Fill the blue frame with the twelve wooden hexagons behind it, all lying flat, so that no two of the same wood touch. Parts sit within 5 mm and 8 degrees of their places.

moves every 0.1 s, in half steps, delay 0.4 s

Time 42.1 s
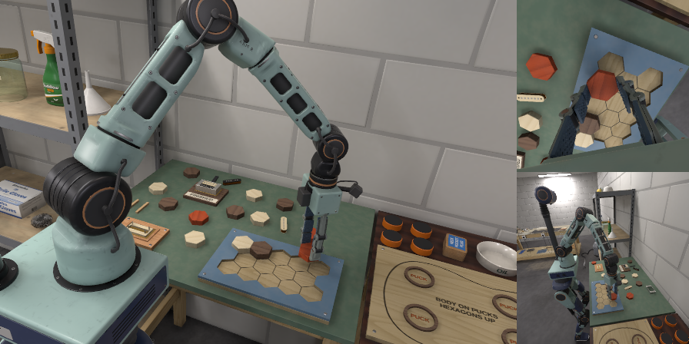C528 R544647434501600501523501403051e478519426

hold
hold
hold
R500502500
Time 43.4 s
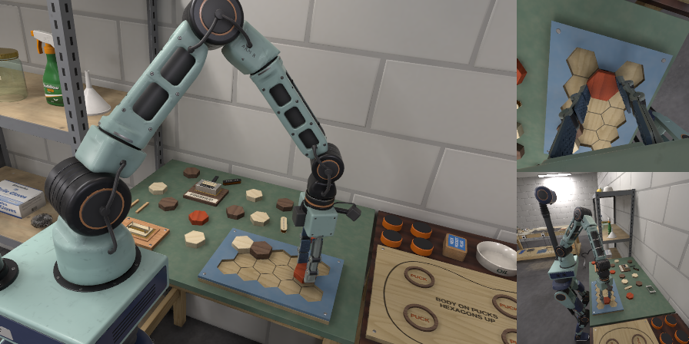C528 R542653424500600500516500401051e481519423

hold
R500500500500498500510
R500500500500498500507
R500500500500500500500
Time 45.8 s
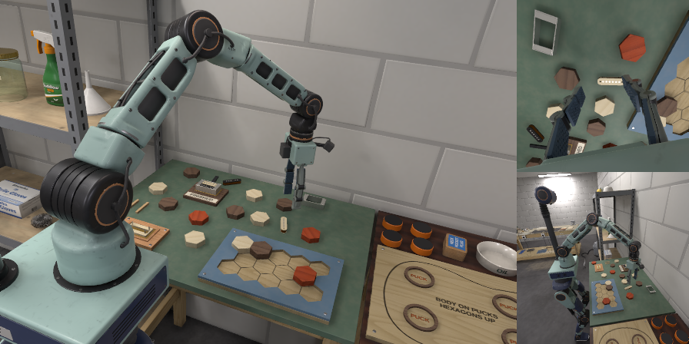C528 R537642489500600500523500403072e470531447

R502532514
R502520504
R500510498
hold
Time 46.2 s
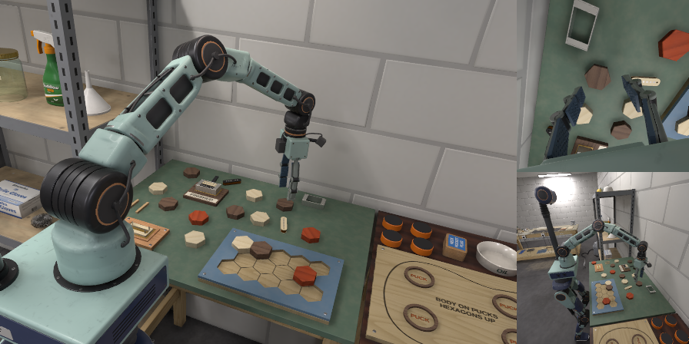C528 R535648506500600500525500403072e472544455

hold
hold
R502514504
R502526506
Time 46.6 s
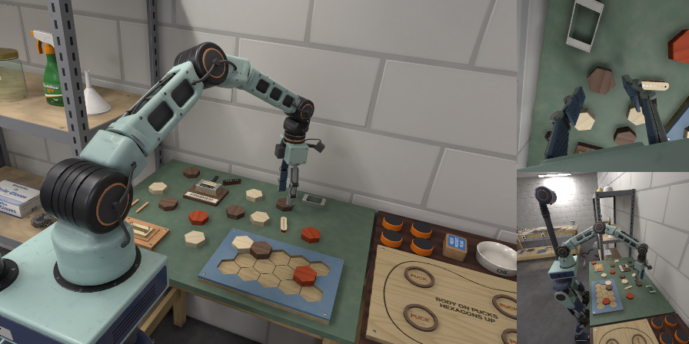C528 R536652507500600500525500403072e472547457

R502528504
R500522502500500500491
R500514500
R500508500
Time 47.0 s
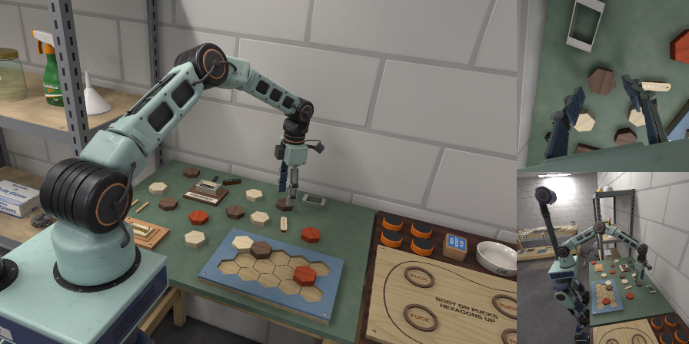C528 R536654508500600500526500403072e473548457

hold
hold
R502500500500500500480
hold
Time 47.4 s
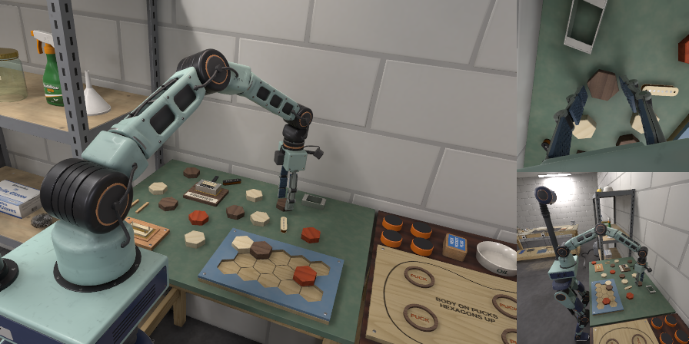C528 R536658508500600500526500403063e474551458

R500500500
hold
R500496500
R500478500
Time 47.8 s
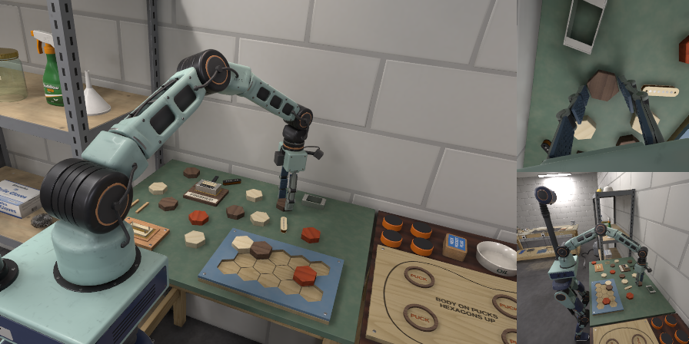C528 R536658508500600500526500403052e474551458

R500456498
R498432490
R497420478500502500500
R495430454
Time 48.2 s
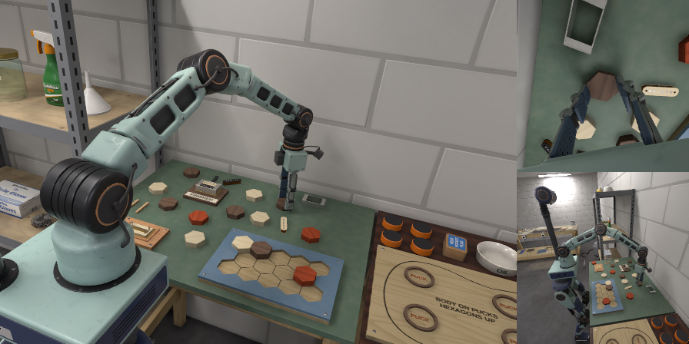C528 R536657508500600500526500403051e474551458

R494450430498502500500
R497472414498504500500
R495488408
R493498406498502502500
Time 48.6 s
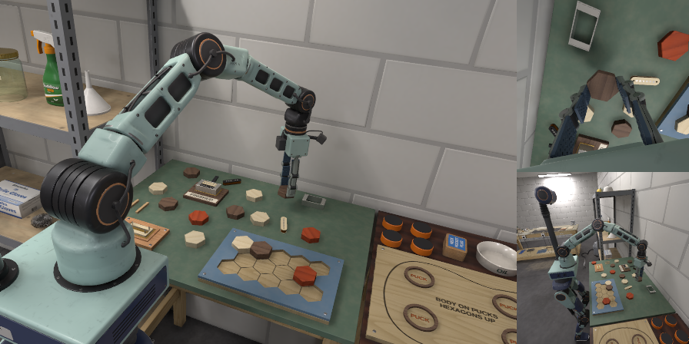C528 R535642505500600501525501403051e471542455

R493502406498502502500
R495506406498504500500
R495510406
R493512408500502500500e497474468
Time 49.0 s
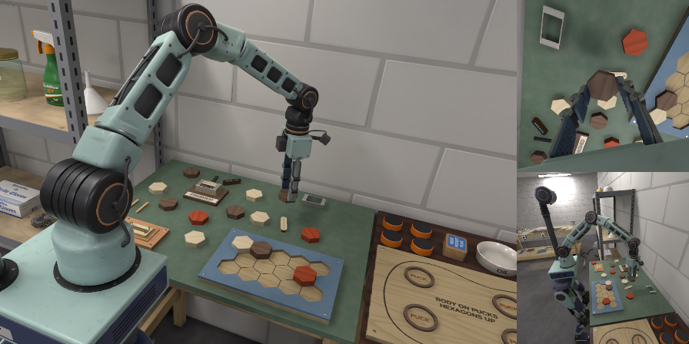C528 R534637488501600501523501403051e467528446

R493512410500504500500
R493514408
R495516408498502502500
R495520408498502502500
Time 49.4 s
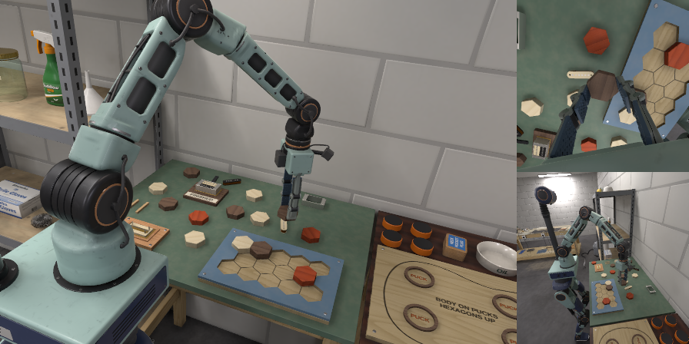C528 R532639465501600501521500402051e466520437

R495520412498504500500
R494522424
R496524444500502500500
R497524468
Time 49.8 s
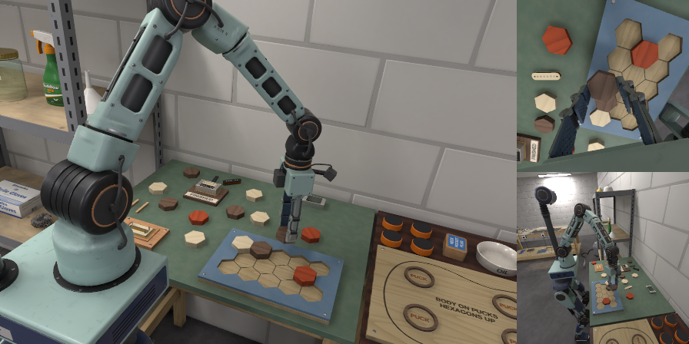C528 R531642444500600501519501402051e466515429

R500520486498502500500
R500510498
hold
R500500500
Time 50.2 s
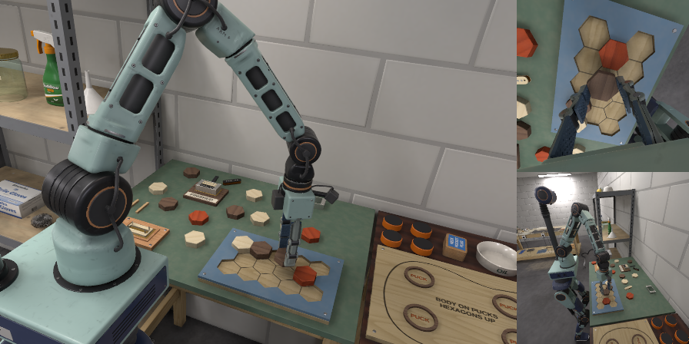C528 R530648429500600501517501401051e470513423

hold
hold
R500502500
R500506500
R500510500
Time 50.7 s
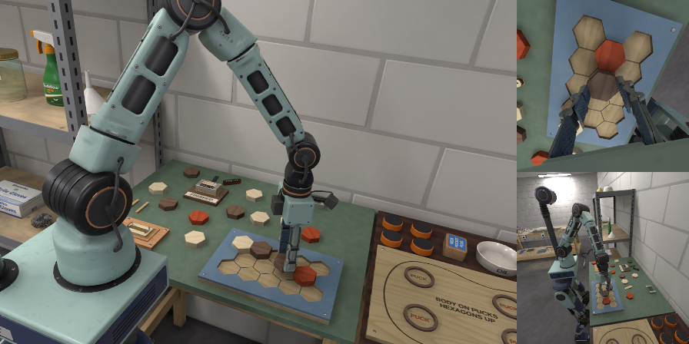C528 R530650428500600500516500401051e471514424

R500510500
R500510498
R500510498
R500512500
R500512502
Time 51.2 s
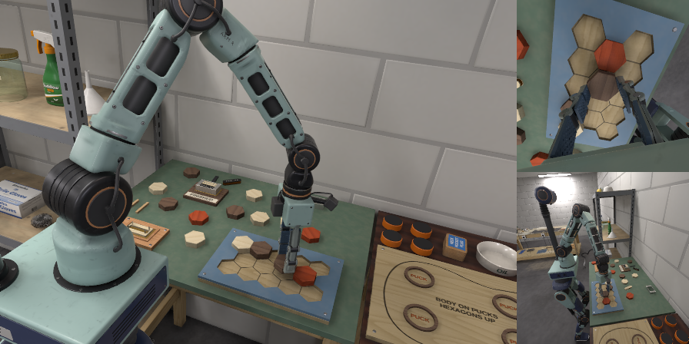C528 R530651429500600500516500401051e472515424

R500510500
R500510500
hold
R500502500
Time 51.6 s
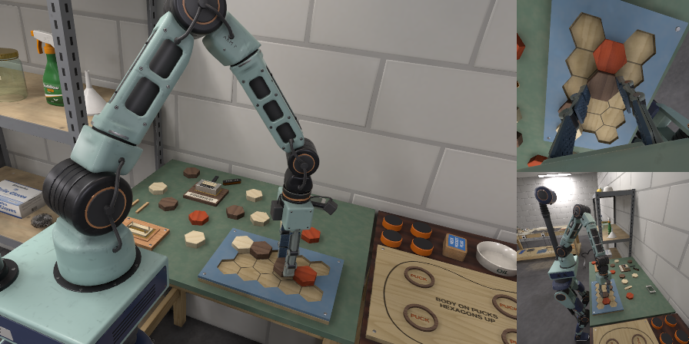C528 R530653428500600500516500401051e473516425

hold
hold
R500500500500498500510
R500500500500500500507
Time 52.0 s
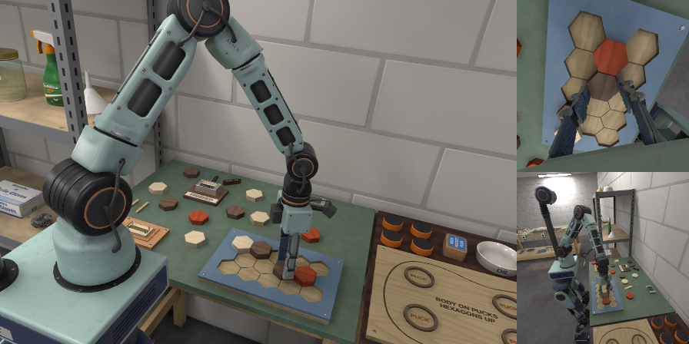C528 R530655428500600500516500401051e475517426

hold
hold
R500492504500498500514
R498474510
R493462530500496500500
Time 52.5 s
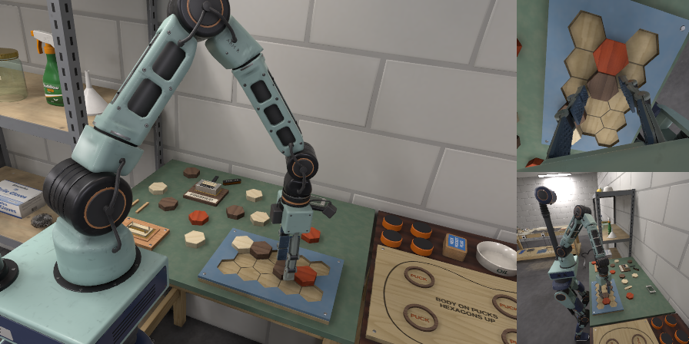C528 R530655428500600500516500401059e475517425

R488464562500492500500
R483470586500488500500
R479478593500486500500
R477482597500488500500
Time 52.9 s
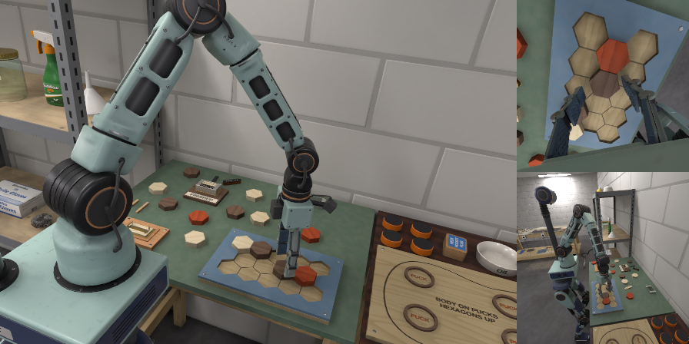C528 R529652430500600500517500401072e473515425

R479486599500488500500
R479486599500486500500e477516537
R477488601502486500500
R477490599502488500500
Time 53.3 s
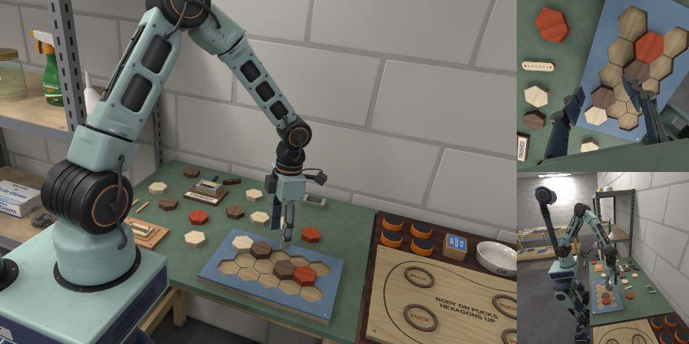C528 R525645449500600500526500403072e466514429

R479490599502488500500
R479492601500486500500
R479494601500486500500
R479496601502486500500
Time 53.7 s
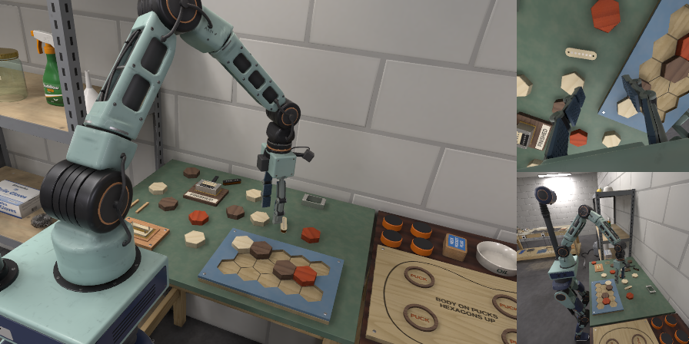C528 R521643468501600500534499406072e460518437

R479498597502486500500
R479506597502488500500
R479518597502488500500
R484532578502486500500
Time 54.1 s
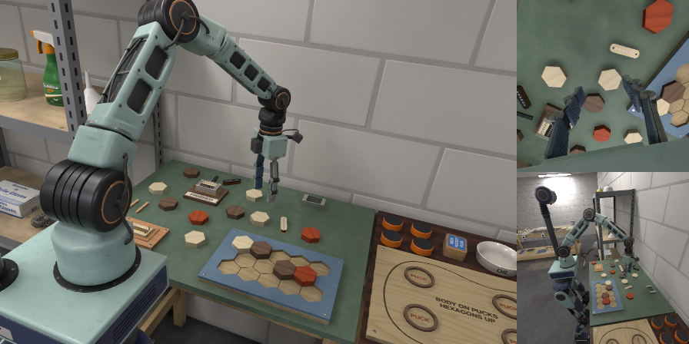C528 R517641491500600499544499410072e458524445

R491544548502486500500
R495546522502490500500
R500536506502494500500
R500520500502496500500
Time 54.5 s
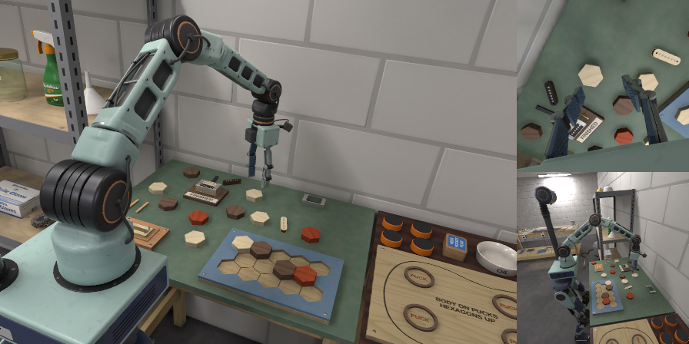C528 R512643515500600499554499416072e459535455

hold
hold
R502500500
hold
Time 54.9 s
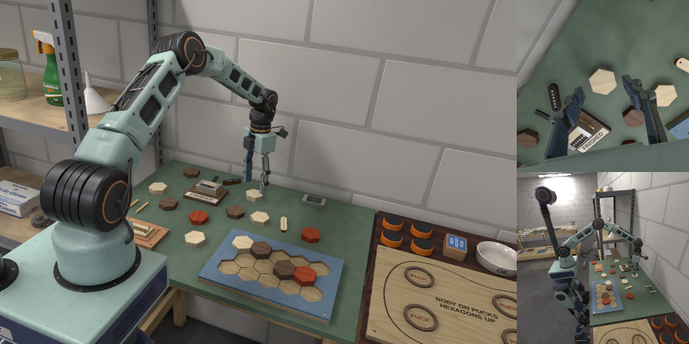C528 R511651520500600500559500419072e460542459

R500506500
R500518500
R498526500
R500524500
R500518498500500500491
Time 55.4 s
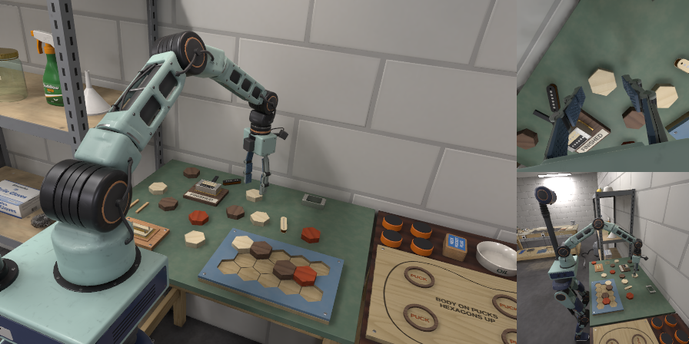C528 R511652520500600500560500420072e461543459

R500512498
hold
hold
R500500502500500500480
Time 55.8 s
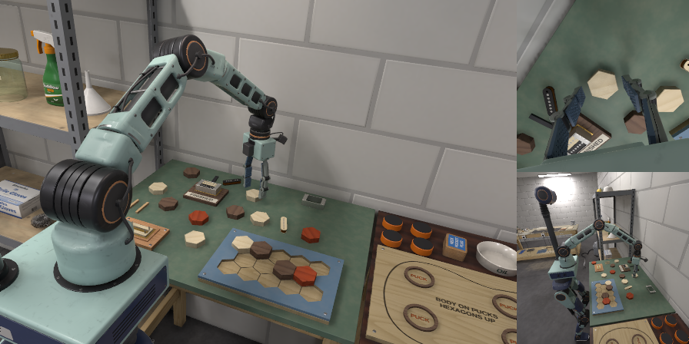C528 R511656520500600500560500420072e461545460

hold
R500500500
hold
R500498498
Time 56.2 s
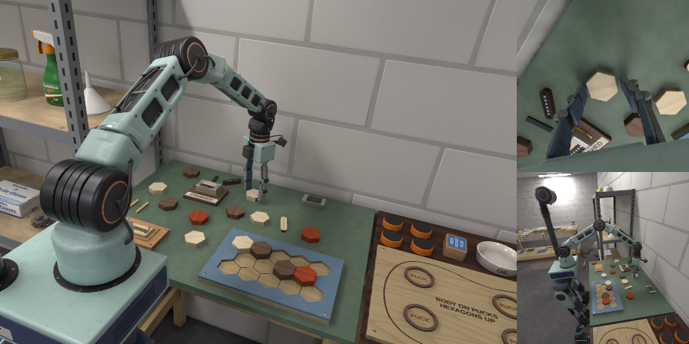C528 R511658519500600500560500420063e461545461

R502482494
R506462486500498500500
R513450462500492500500e493458476
R522448439500488500500
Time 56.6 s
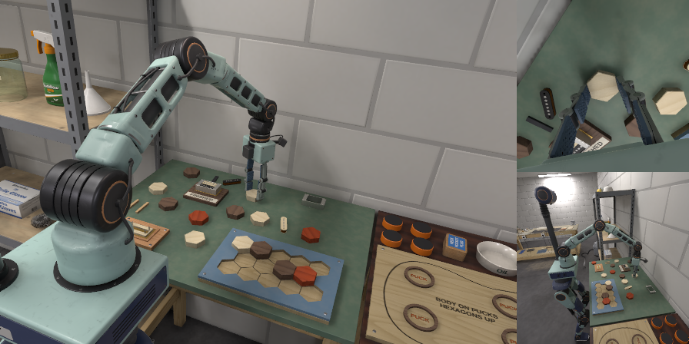C528 R511658520500600500560500420051e461545461

R526454425500486500500
R530464417498484500500
R531472415498484502500
R531478415498484502500
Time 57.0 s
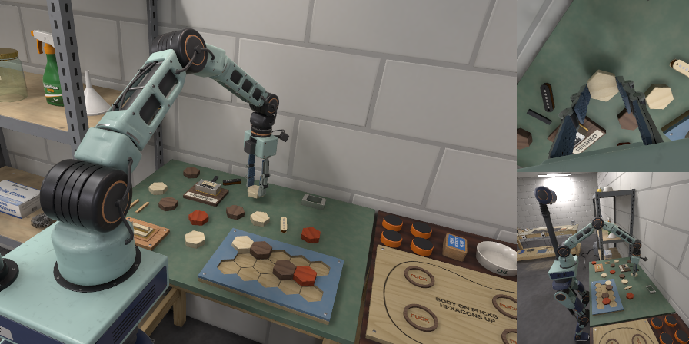C528 R512651515500600500562500421051e460539457

R533484413498484500500
R533488413500484500500
R533490413500484500500
R533492411498484500500
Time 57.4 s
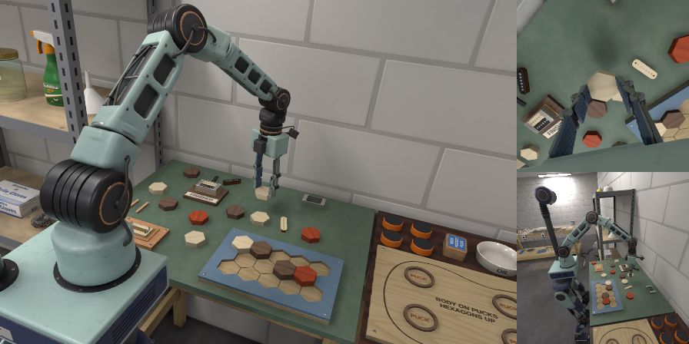C528 R518643498500600501571500429051e462527447

R533496411498486500500
R533500413498486500500
R533506411500484500500
R533510413500484500500
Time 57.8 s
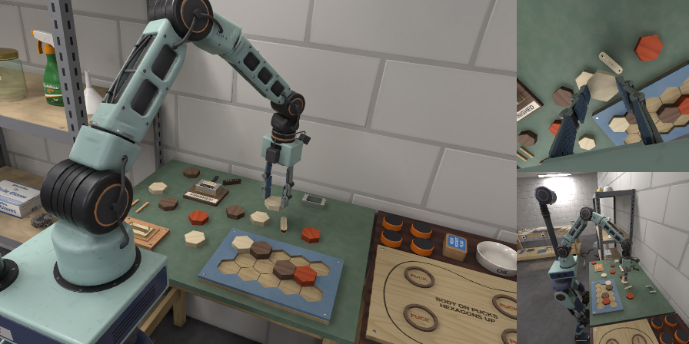C528 R525640478500600501579501439051e466520436

R531514413498484500500
R530520417498486500500
R526528431500486500500
R520534449500484500500
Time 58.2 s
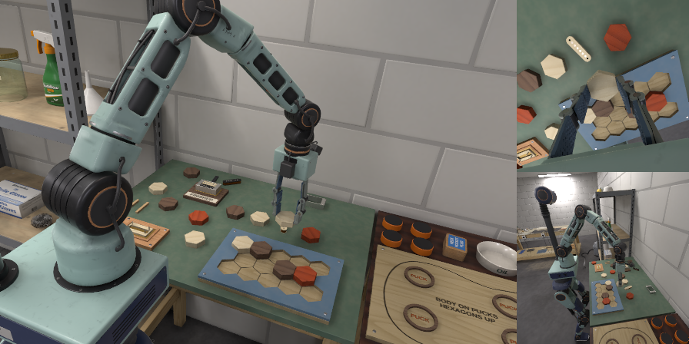C528 R532640458500600501586500448051e470516427

R511530470498488500500
R504522488500494498500
R500512496
hold
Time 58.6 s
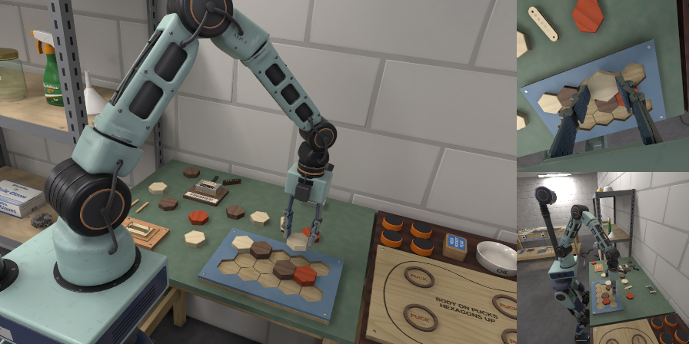C528 R539644441500600501591500459051e477516421

hold
hold
hold
R500502502
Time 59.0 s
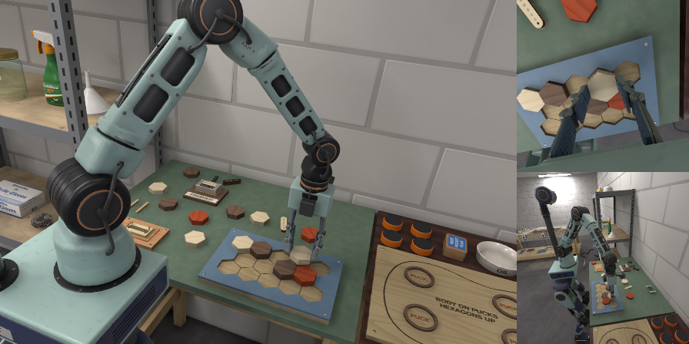C528 R540650436500600500593500464051e480517420

R500504502
R498506502
R498508502
R500512500
R500512500
R500512500
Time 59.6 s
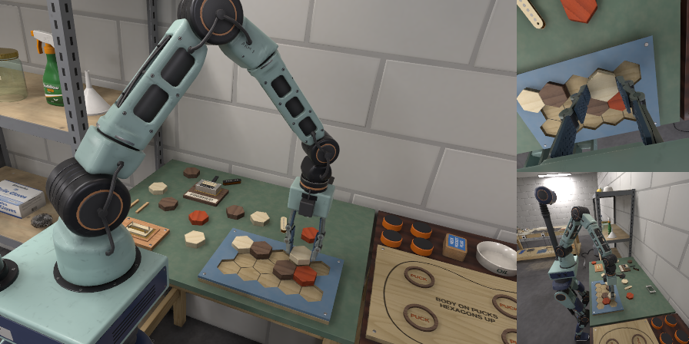C528 R540650436500600500593500464051e480517420

R500512500
R500510500
R500510500
R500510500
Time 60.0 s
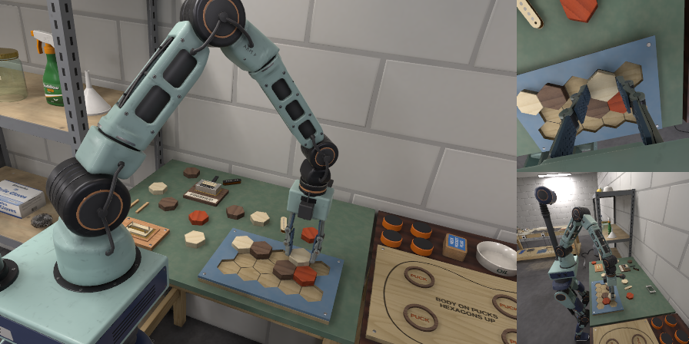C528 R540652437500600500593500464051e481518421

hold
hold
R500502500500500500510
R500502500500500500507
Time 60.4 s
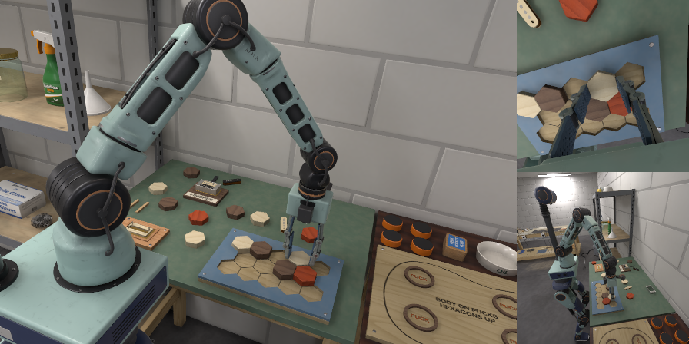C528 R540655437500600500593500464051e483520421

hold
hold
R500498500500500500514
R498486504500498500500
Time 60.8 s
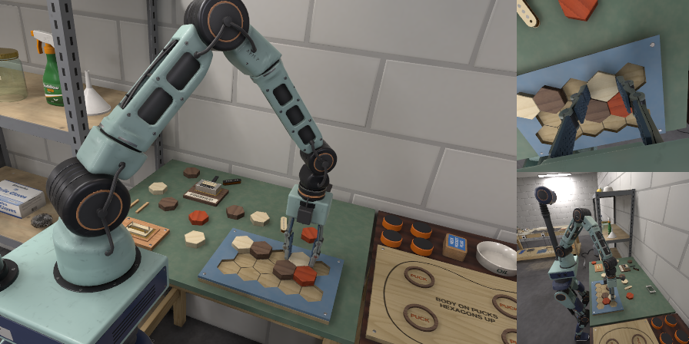C528 R540655437500600500593500464053e483520422

R496466512500496500500
R485452532500488500500
R472446553500478500500e458478509
R464452571498472500500
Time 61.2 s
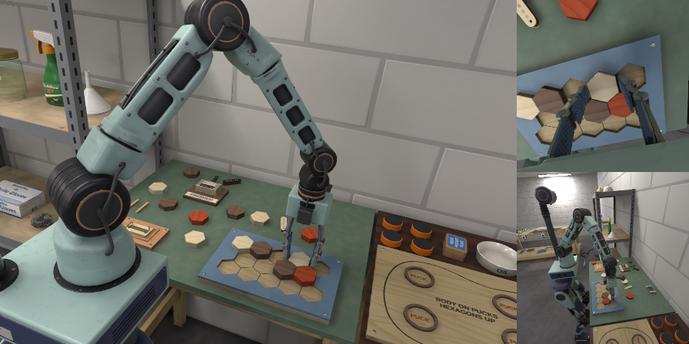C528 R540655437500600500593500464059e483520422

R462464579498472500500
R460476583500470502500
R457484585502470502500
R458492583500472500500
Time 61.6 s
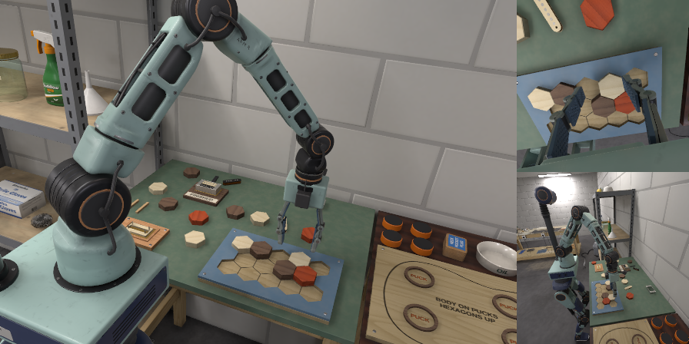C528 R537646444500600501596500473072e476516422

R457500585500470500500
R460516583500470500500
R462530579502472500500
R468542563502472500500
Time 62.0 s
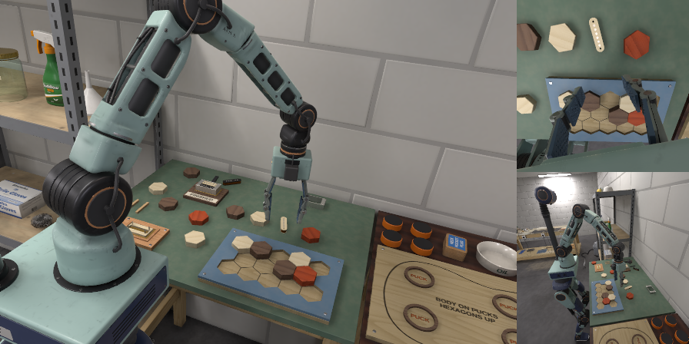C528 R528640462500600500600500496072e470514426

R479548541500470500500
R489542522502476500500
R496526508502486500500
R498514500
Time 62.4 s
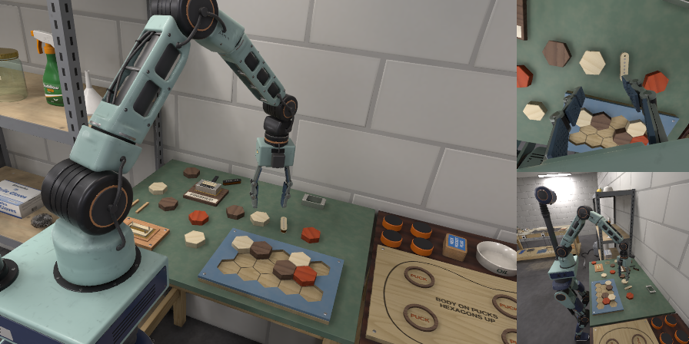C528 R519643480500600500598500518072e468518433

hold
hold
hold
hold
